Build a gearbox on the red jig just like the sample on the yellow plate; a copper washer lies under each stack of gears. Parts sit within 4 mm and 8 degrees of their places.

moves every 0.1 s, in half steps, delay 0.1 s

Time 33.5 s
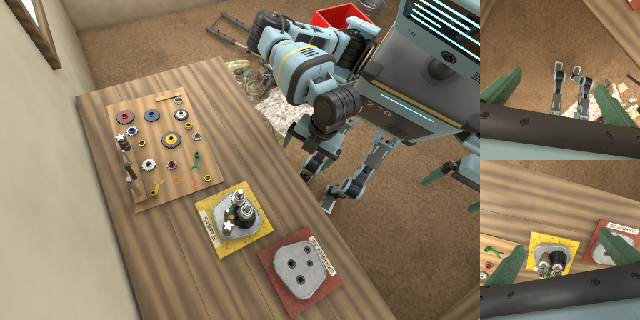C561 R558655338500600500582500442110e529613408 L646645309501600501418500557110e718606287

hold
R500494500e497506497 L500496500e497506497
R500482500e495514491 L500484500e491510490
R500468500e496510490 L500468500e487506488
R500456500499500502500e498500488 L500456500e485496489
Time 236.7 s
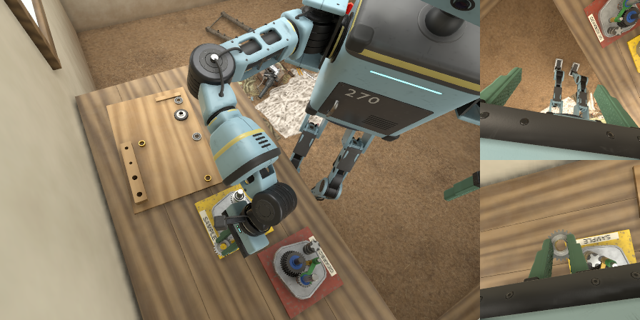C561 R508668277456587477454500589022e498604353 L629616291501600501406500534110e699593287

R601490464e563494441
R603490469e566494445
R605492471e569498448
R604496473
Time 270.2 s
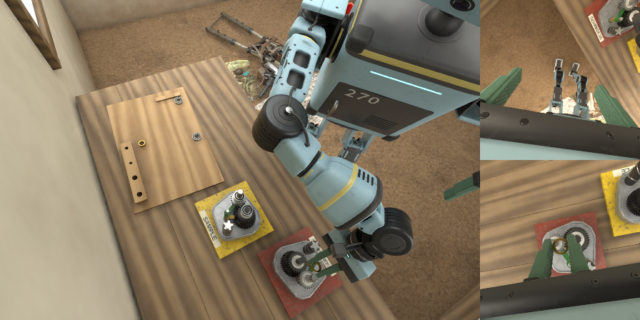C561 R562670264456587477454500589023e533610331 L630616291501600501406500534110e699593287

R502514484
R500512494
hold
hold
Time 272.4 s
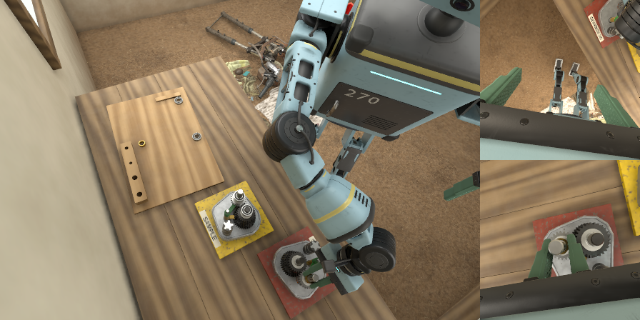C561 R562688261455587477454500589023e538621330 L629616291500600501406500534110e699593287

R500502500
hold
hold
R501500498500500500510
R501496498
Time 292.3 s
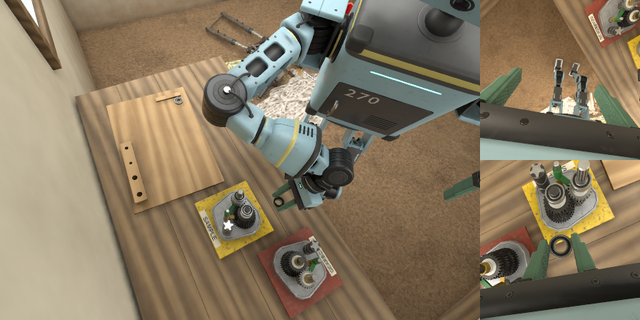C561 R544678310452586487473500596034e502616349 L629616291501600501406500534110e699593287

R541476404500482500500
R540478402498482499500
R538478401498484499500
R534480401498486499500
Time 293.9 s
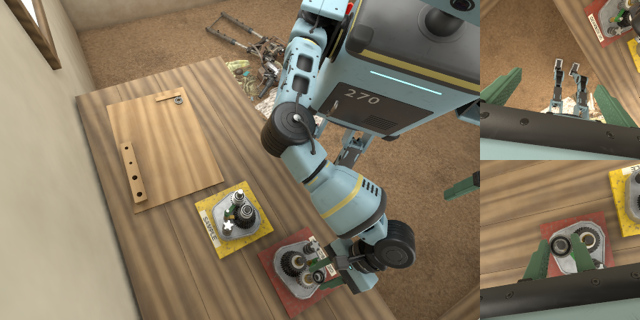C561 R562673261455587477454500589033e535614330 L630616291500600501406500534110e699593287

R500518500
R500512500
R499508502
hold
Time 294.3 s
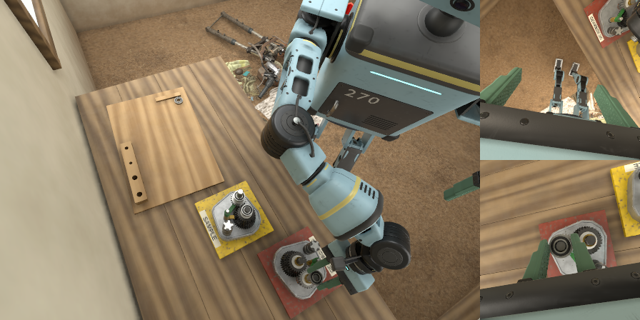C561 R562676261455587477454500589033e536615330 L630616291500600501406500534110e699593287

hold
hold
R500510500
R500522500
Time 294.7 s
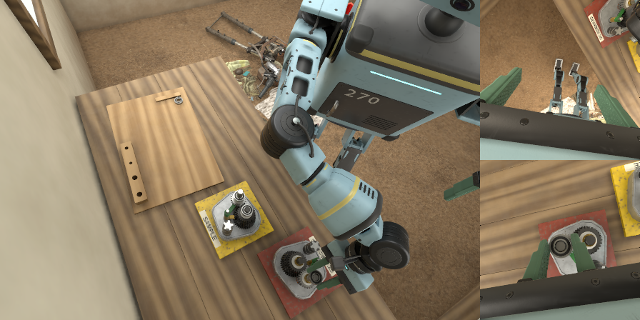C561 R562677262455587477454500589033e536616330 L630616291500600501406500534110e699593287

R500534500
R500540500
R500532500
R502520501
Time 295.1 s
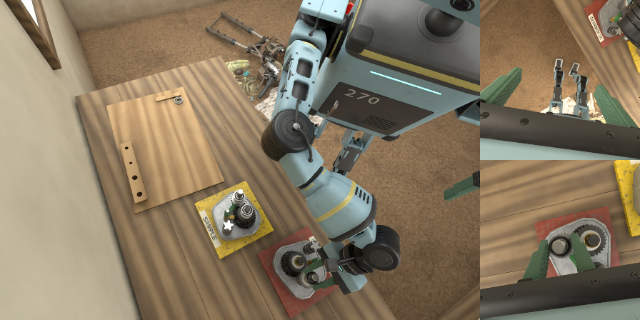C561 R562684262455586477454500589033e537619330 L630616291500600501406500534110e699593287

R502510501
hold
hold
R501500498500500500510
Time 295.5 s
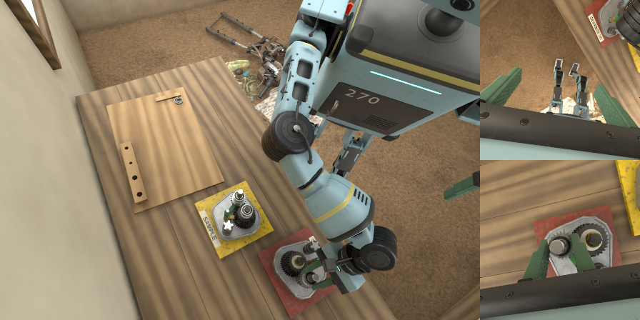C561 R562686262455586477454500589033e537621330 L630616291500600501406500534110e699593287

R501496498
R500482500
R499466502e492474499
R497448501
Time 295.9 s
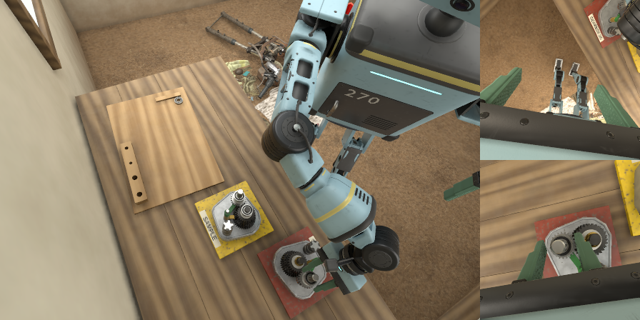C561 R562683262455586477454500589043e537620330 L630616291500600501406500534110e699593287

R492436503
R470444520
R445462540500504500500
R423478555500510500500
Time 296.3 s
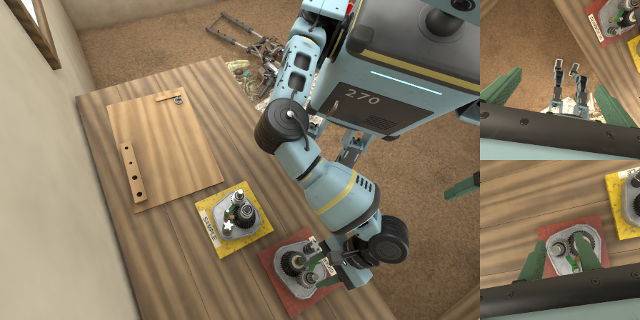C561 R556670266455586477455500589043e527611333 L630616291500600501406500534110e699593287

R415488565503514499500
R414496568503518499500
R413500570500520500500
R415504571500520500500e427494557
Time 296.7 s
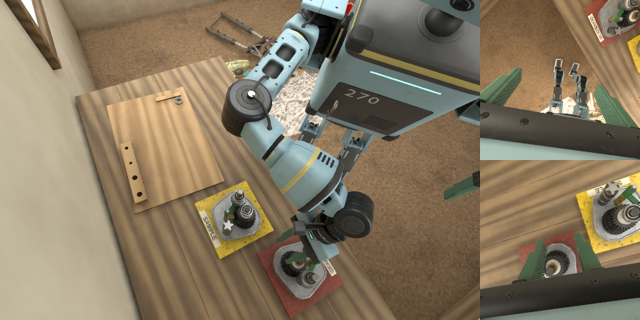C561 R539669279453587482464500593043e513610340 L630616291500600501406500534110e699593287

R415508571502522501500
R416508574502524501500
R419512577502524501500
R421510578500526500500
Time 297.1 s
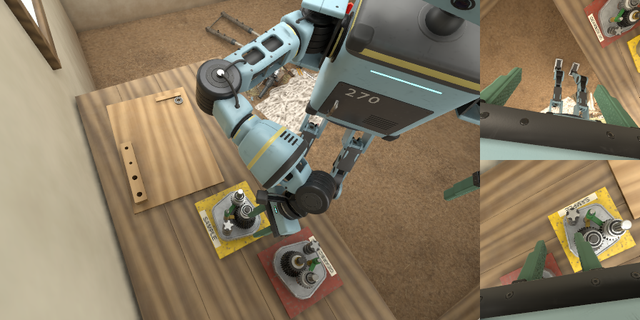C561 R519670297451587491483500598043e494610357 L630616291500600501406500534110e699593287

R423510579500526500510
R426512580502526501500e456498571
R427514585502528501500
R430514586500528500500
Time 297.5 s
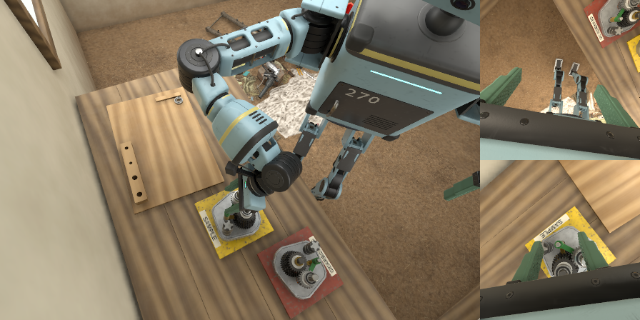C561 R504673313450586500500500600053e486610370 L629616291500600501406500534110e699593287

R434514588501528498500
R436514588502528501500
R440516590502528501500
R443520593500528500500
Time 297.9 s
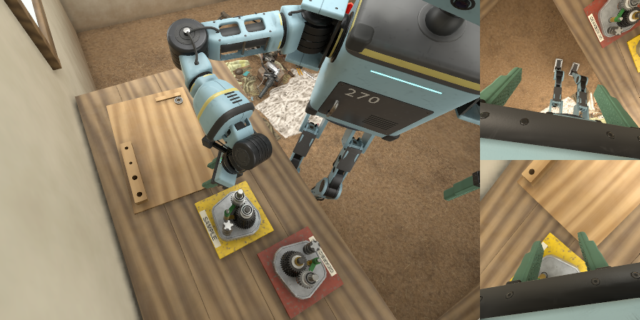C561 R489676333451587511522500598053e478612389 L629616291500600501406500534110e699593287

R444520594500528500500
R448518595502526501500
R452520597502526501500
R456522597500526500500
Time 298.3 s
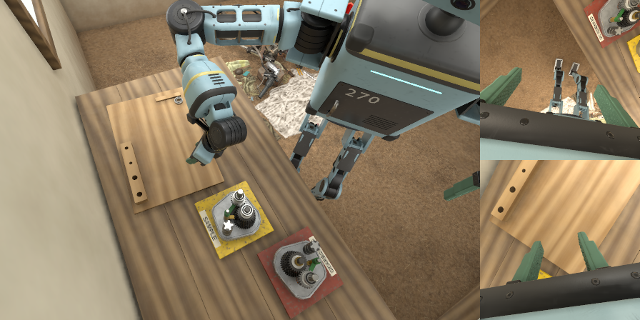C561 R478680354454586521541500591053e475612409 L629616291500600501406500534110e699593287

R458522597500526500500
R461522601500526500500
R465524602500526500500
R467524601500524500500
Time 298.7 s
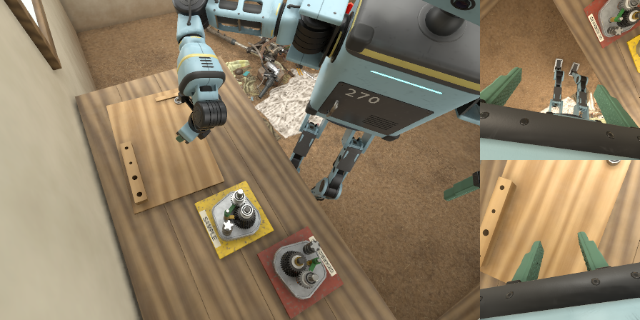C561 R469685376460587529559500581053e477611429 L629616291500600501406500534110e699593287

R467524601500522500500e527492578
R469526602500520500500e530494575
R471528603500520500500e533492572
R472528601500518500500
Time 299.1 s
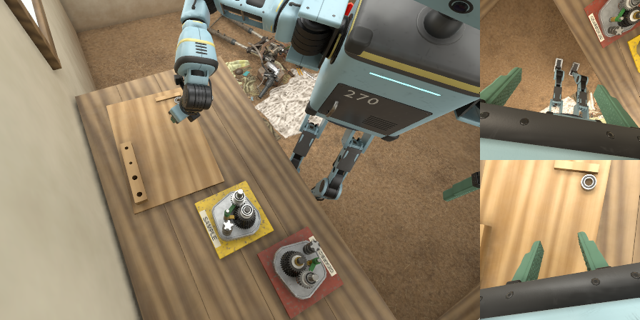C561 R461692401466587536573500569053e485608450 L629615291500600500406500534110e699593287

R475534602500516500500
R477532599500512500500
R479534593500508500500
R484536582e524496531
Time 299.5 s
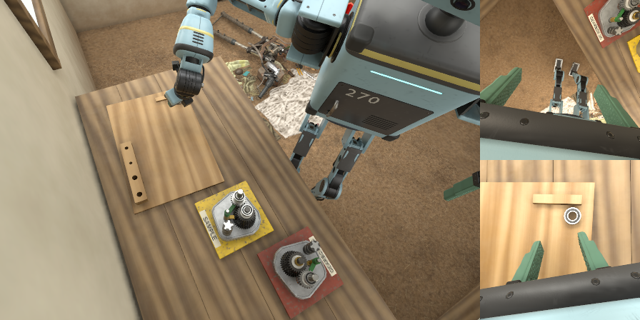C561 R456699424470587539579500561053e492605460 L630616291500600501406500534110e699593287

R487534564
R493528538
R496520520
R498510506
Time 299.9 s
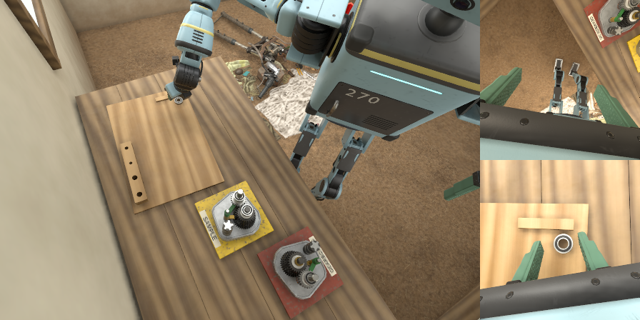C561 R454705433470587539579500561053e494605463 L630616291500600501406500534110e699593287

R499504502
hold
hold
R503506499
R503514499
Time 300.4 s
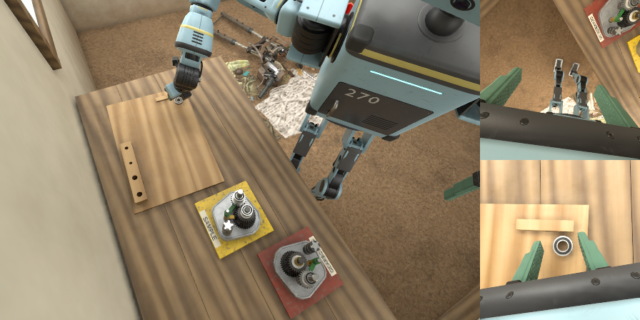C561 R454706434470587539579500561053e493605462 L630616291500600501406500534110e699593287

R500524500
R500528500
R500522500
R502512501
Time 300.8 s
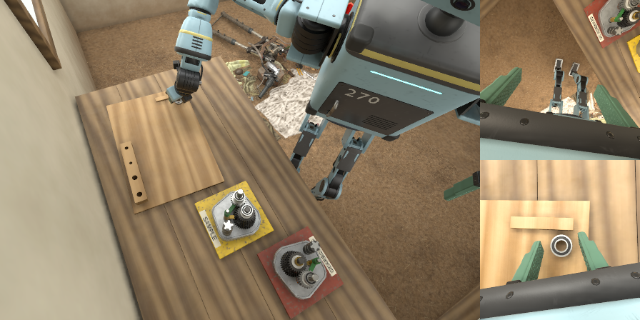C561 R454711434470587539579500561053e491606459 L630616291500600501406500534110e699593287

R500506500
R500502500
hold
R500500500500500500460
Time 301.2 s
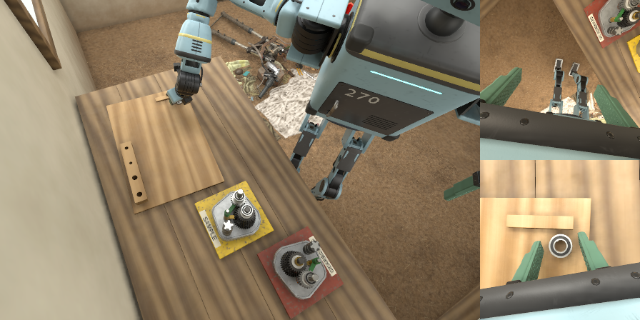C561 R454713434470587539579500561053e490607458 L630616291500600501406500534110e699593287

R500500500500500500460
R500500500500500500460
R500500500500500500466
hold
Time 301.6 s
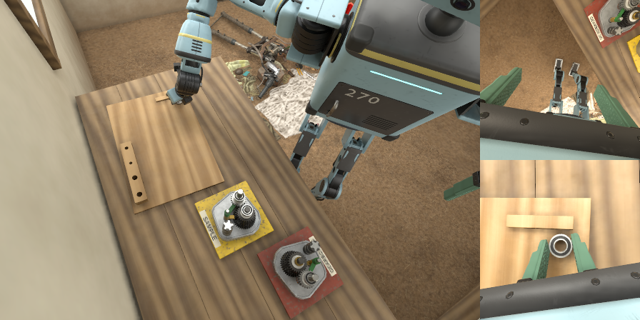C561 R454713434469587539579500561034e490607458 L630616291500600501406500534110e699593287

hold
R502486496
R505470489
R512454466500498500500
R520444441500494500500
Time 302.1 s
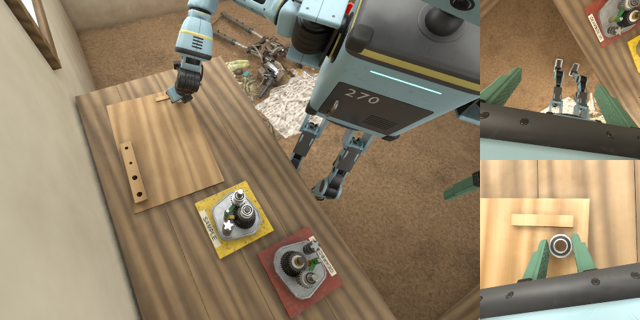C561 R455708432469587539579500561034e492606460 L629616291500600501406500534110e699593287

R527442424502490501500e497504497
R530448415502484501500
R533452410500480500500
R533454408500480500500
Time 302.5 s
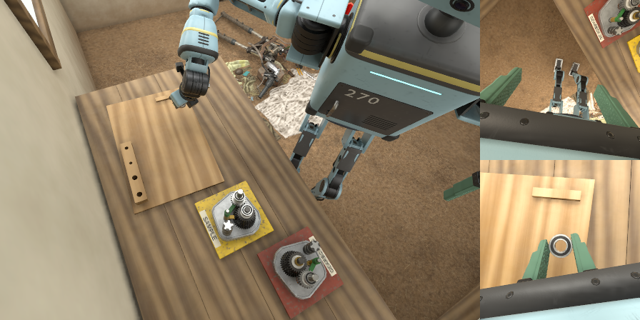C561 R462695412465587535571500570034e490606457 L629616291500600501406500534110e699593287

R534458406500478500500
R537460405500478500500
R539462406500476500500
R540464406500474500500
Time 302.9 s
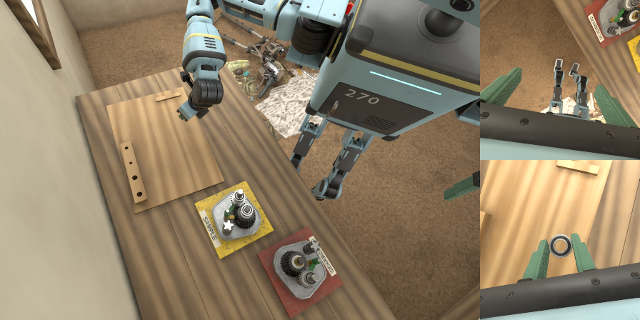C561 R469686394460586530560500580034e485608449 L629616291501600501406500534110e699593287

R543466405500474500500
R544468403500474500500
R546470404501472498500
R547472407500470500500e481500408
